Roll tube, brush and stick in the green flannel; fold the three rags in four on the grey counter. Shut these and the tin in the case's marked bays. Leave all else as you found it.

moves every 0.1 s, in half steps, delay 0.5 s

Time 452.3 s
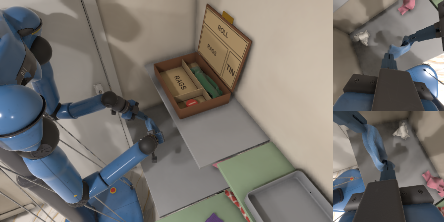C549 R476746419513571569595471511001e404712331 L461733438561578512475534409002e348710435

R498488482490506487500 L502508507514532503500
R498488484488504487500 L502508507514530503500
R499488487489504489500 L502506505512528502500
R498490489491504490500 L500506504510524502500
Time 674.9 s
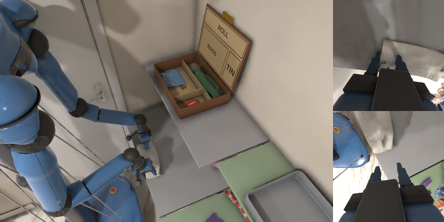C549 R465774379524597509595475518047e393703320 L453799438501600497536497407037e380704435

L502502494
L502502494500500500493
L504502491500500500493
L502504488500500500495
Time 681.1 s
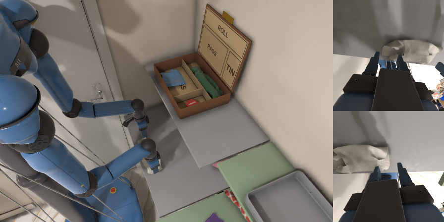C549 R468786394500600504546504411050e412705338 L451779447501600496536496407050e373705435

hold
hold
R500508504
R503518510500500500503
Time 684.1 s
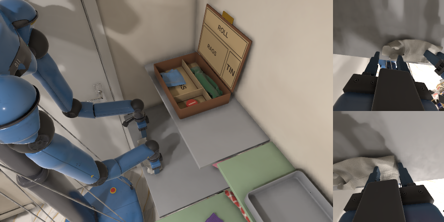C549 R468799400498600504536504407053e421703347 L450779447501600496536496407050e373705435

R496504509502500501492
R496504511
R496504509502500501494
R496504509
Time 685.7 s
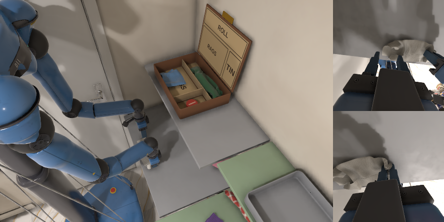C549 R466799406498600505536506407010e422702349 L450779447501600496536496407050e373705435

hold
R498500499498500499500 L496498505501508498500
R498496499 L492496510503516497500
R497488501 L488494515506524496500
R497480501498500499500 L485494518506530496500
R496478500 L484494519508534497500
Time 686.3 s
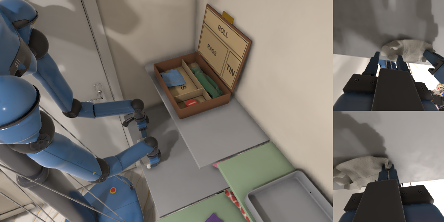C549 R466799406498600505536506407009e422702350 L450779447501600496536496407050e373705435

R495474502498500499500 L484494519508534497503
R496470505499500497500 L485494518506534496500
R495466507499500497500 L481494516506534496504
R493464508499500497500 L481494516507532494500
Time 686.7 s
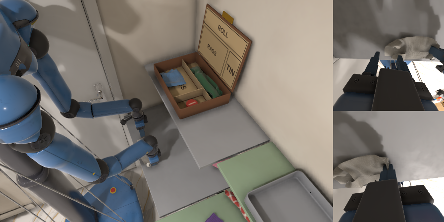C549 R466797406498600504536505407004e421703349 L449778450503600499522498402050e370705435

R490460509500500496500 L481496516507532494500
R489458511 L481496516506534496500
R489456513499500497500 L479494515506534496504
R488454515499500497500 L482494514507532494500
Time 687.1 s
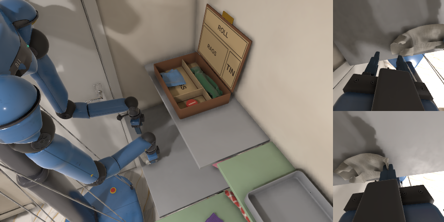C549 R465791407499600503536503407003e419703347 L445777454506600502496503400050e365705434

R488454515499500497500 L480496512506532496500
R486452514500500496500 L484496509508534497500
R486450514500500496500 L485496505508534497505
R485450516500500496500 L486494503508532497500
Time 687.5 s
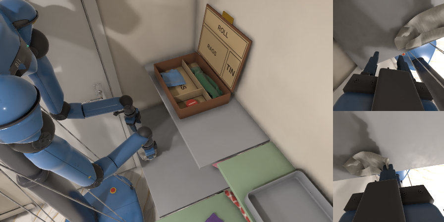C549 R463782409502600503536502407003e416704345 L441776457511599505470508405058e359704432

R485450518501500496500 L486494503508530497500
R482448519501500496500 L488496504508530497500
R482444519501500496500 L488496504508530497505
R481442522502500494500 L489494502509530499500
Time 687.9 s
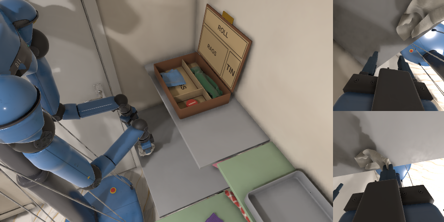C549 R460771412505600502536500407003e415704344 L437775460516599507448514416063e354703429

R481442522502500494500 L487494499509530499500
R481446521 L490494498507528498500
R485454518501500498500 L492496499505524498500
R488464515501500496500 L494498500505518498500
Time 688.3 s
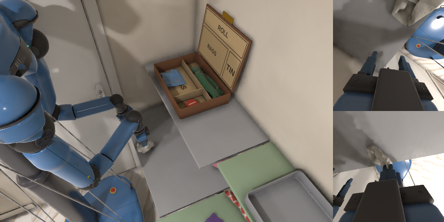C549 R456760416508600503536500407003e414704344 L434774460520598508430520432068e349702427

R489474511 L498498499504512500503
hold
hold
L498500499
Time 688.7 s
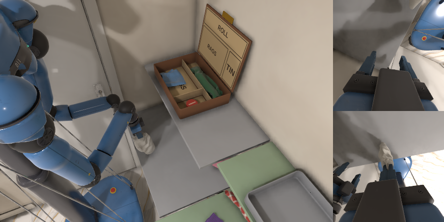C549 R452747421512599504536500407003e413704346 L431772460523597509417524450068e346701425

hold
R500498500
hold
hold
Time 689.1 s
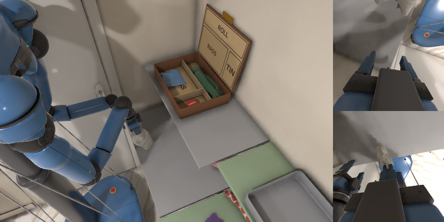C549 R450743423513599505536500407003e414704348 L431772460524597510413526457071e344701424

hold
hold
hold
hold
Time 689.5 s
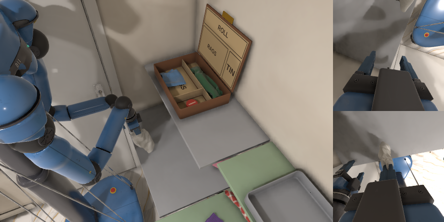C549 R450743423513599505536500407003e414704348 L431772460524597510413526457071e344701424

hold
R491504496503498503500
R480508490507498509500
R475512486511500515500
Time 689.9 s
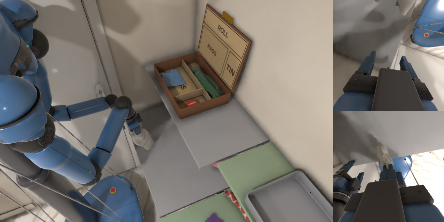C549 R450743423513599505536500407003e414704348 L431772460524597510413526457071e344701424

R477518482514500518500
R488526482515498517500
R498532482516498515500
R506538479515498512500
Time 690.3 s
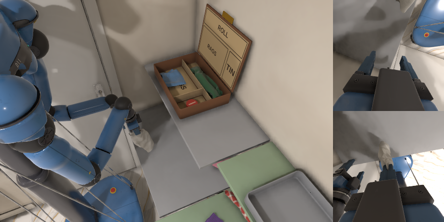C549 R449743422511599506537502407003e413704347 L431772460524597510413526457071e344701424

R510542474515500510500
R511542472513500510500
R512538470512500509500
R514536469510500506500
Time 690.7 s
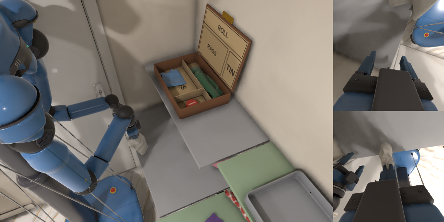C549 R445748419499599517536516408003e411705340 L431772460524597510413526457071e344701424

R517536468507500503500
R517534468506498502500
R517532466506500502500
R519530467506500502500
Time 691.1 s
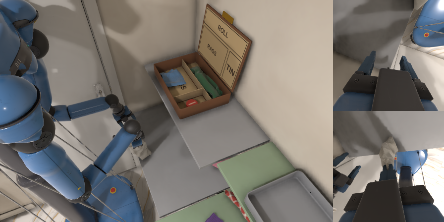C549 R448757413490596527535529411003e407705332 L431772460524597510413526457071e344701424

R520530465506500502500
R520532465506500502500
R520532465506500502500
R521530467
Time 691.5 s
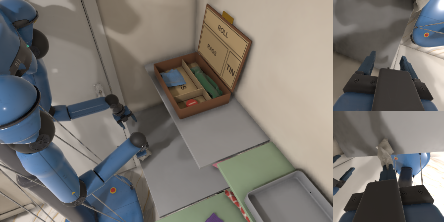C549 R451765406487594533534535413003e404705329 L431772460524597510413526457071e344701424

R519532467
R520532465
R520532465
R520532465
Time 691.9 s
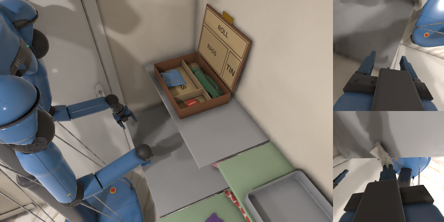C549 R456772398485592537533540415003e401704329 L431772460524597510413526457071e344701424

R521530463
R522526461494500498500
R520524459491500496500
R520522460489500496500
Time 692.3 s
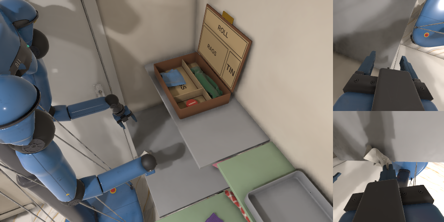C549 R460779390485591538533541415003e402705330 L431772460524597510413526457071e344701424

R516518465489500496500
R512512475491500495500
R507506481
R502502488498500499500
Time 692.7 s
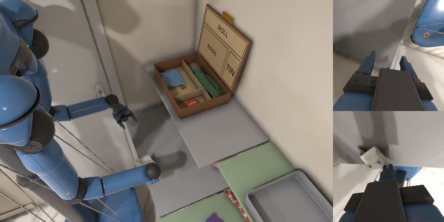C549 R465786382486592536534539414003e403705332 L431772460524597510413526457071e344701424

hold
R500500500
hold
R501498503498500499500
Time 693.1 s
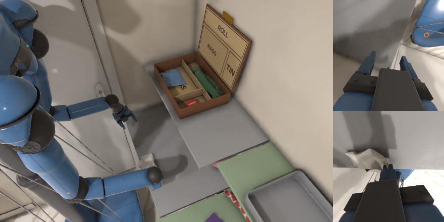C549 R468789375489595530535532412003e404705333 L431772460524597510413526457071e344701424

R499484508497502497500
R499468514493502495500
R500452522490500492500
R503440525488502491500
R507436520488502491500
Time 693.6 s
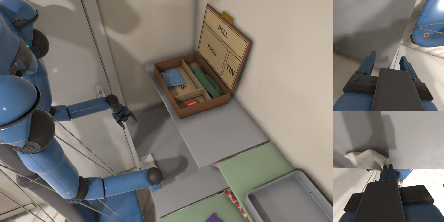C549 R468790374489595529535531412003e404705333 L431772460524597510413526457071e344701424

R514436514489502489500
R518434509491502490500
R522432504493500491500
R527432502493500491500
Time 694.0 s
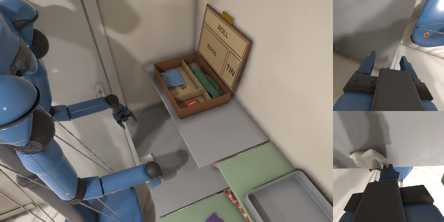C549 R468783377493597524535525410003e402705331 L431772460524597510413526457071e344701424

R532432502493500491500
R532436502495500492500
R533440498493502491500
R538442491491502490500
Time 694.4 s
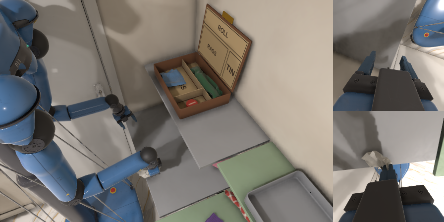C549 R471769381501599516535515408003e402705330 L431772460524597510413526457071e344701424

R538448485491500490500
R539456477490500492500
R536466473490500492500
R530474477494500493500
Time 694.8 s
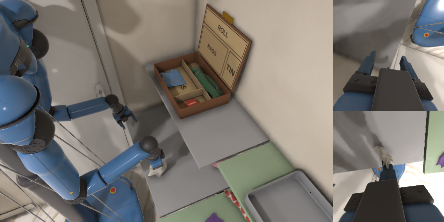C549 R477754381508599511536508407003e405705332 L431772460524597510413526457071e344701424

R522482483495500496500
hold
R503498497
hold
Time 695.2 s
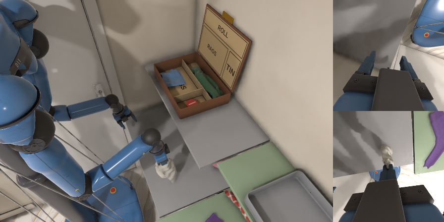C549 R486742378515599505536499407003e410705335 L431772460524597510413526457071e344701424

hold
hold
hold
hold
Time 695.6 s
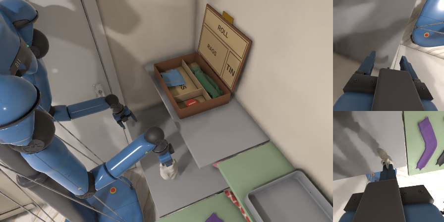C549 R490738374518598501535495407003e413705337 L431772460524597510413526457071e344701424

hold
hold
hold
hold
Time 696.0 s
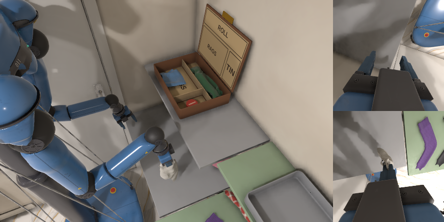C549 R491738374518598501535494407003e413705337 L431772460524597510413526457071e344701424

hold
hold
hold
hold
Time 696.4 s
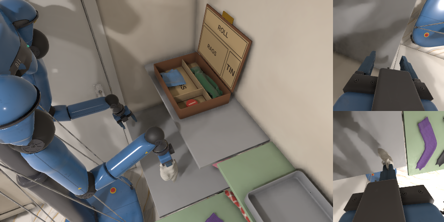C549 R491738374518598501535494407003e413705337 L431772460524597510413526457071e344701424

hold
hold
hold
hold
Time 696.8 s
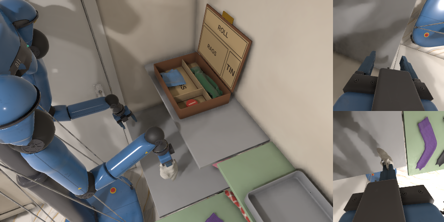C549 R491738374518598501535494407003e413705337 L431772460524597510413526457071e344701424

hold
hold
hold
hold
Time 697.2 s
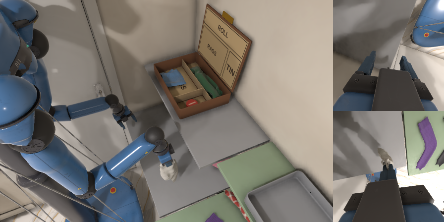C549 R491738374518598501535494407003e413705337 L431772460524597510413526457071e344701424

hold
hold
hold
hold
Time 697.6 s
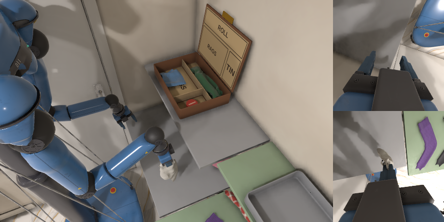C549 R491738374518598501535494407003e413705337 L431772460524597510413526457071e344701424

hold
R499512502496500500500
R500526504494500500500
R499538508489498500500
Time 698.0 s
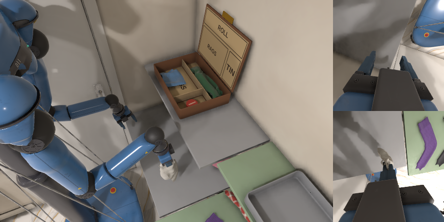C549 R491738374518598501535494407003e413705337 L431772460524597510413526457071e344701424

R496546511487498501500
R493546517489500500500
R492544521492502499500
R491540524493500502500
R488538530493500502500
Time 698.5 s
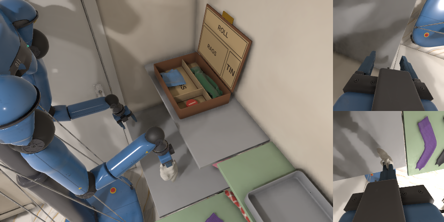C549 R491741374518598499535492407003e413705337 L431772460524597510413526457071e344701424

R487536534494500500500
R486536537494500500500
R486534537493502502500
R486534537494502500500
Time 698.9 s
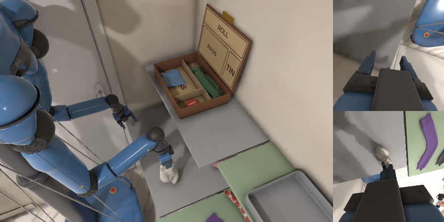C549 R489751378518598490536484408003e414705338 L431772460524597510413526457071e344701424

R484536535496500500500
R484536535496500500500
R484536535
R486536535
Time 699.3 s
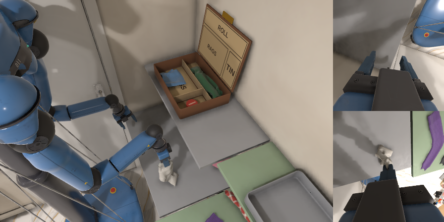C549 R487760385517597485536479409003e416704341 L431772460524597510413526457071e344701424

R487536534
R486536535
R484536535500500500500
R484534535
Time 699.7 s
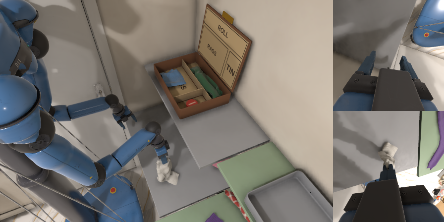C549 R483768393517596480535475410003e419703346 L431772460524597510413526457071e344701424

R484534537498500499500
R483532538
R483530538
R483530538
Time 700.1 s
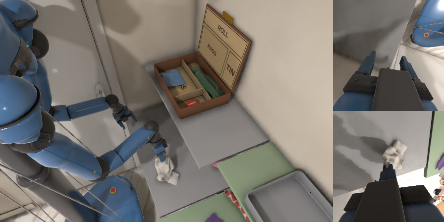C549 R480776401517596479535475410003e422702351 L431772460524597510413526457071e344701424

R484526535
R487522529
R489516524
R492510516
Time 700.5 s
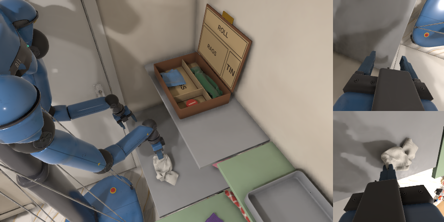C549 R477784409518596478535473410003e425700359 L431772460524597510413526457071e344701424

R496504509
R499502502
hold
hold
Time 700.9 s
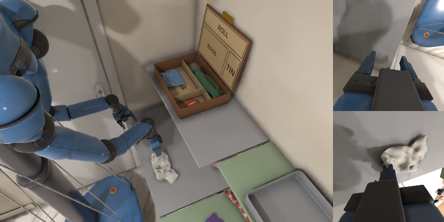C549 R473790416518596478535473410003e428696368 L431772460524597510413526457071e344701424

R500498500500498500526
hold
R500500500500500500500
hold
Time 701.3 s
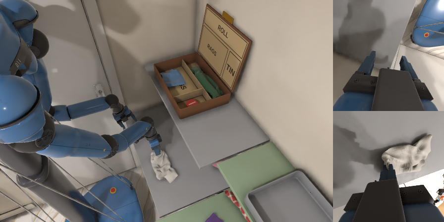C549 R472792419517596478535473410003e429694371 L431772460524597510413526457071e344701424

hold
hold
hold
hold
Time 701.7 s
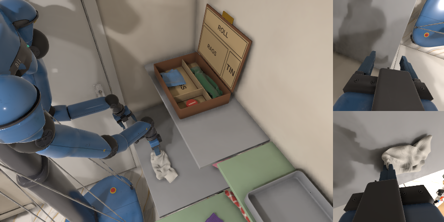C549 R472792419518596479535474410005e429694371 L431772460524597510413526457071e344701424

R496482505504500501500
R494464510506500502505
R493456508507502503500
R496452500511502504500
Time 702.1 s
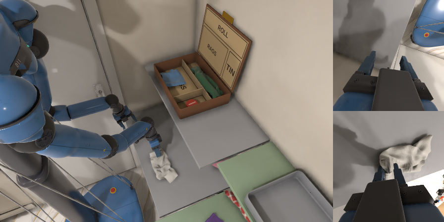C549 R472792419517596479535474410029e429694371 L431772460524597510413526457071e344701424

R504456480510500506500
R511462459508500507500
R519470441508500507500
R523476430509500505500
